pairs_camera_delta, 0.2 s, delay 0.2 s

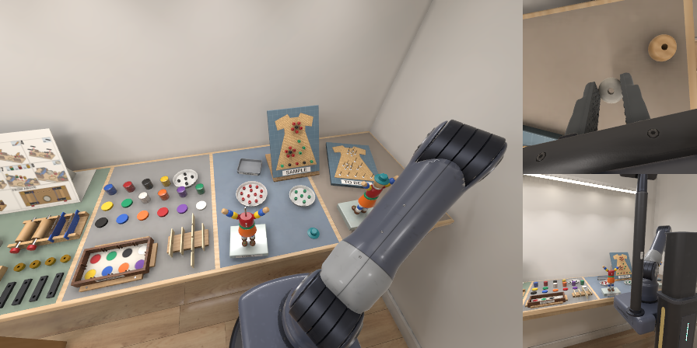R 614 77 788, 35 53 77, 34 70 -63, 25. Base. Camera 700, 0 -67 -74

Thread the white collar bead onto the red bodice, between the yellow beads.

position x=-47 y=-73 z=-69 rotation rx=-0.3 ry=+0.5 rz=+0.4 grip=-6 | base forward=+0 left=+0 turn_left=+0.0
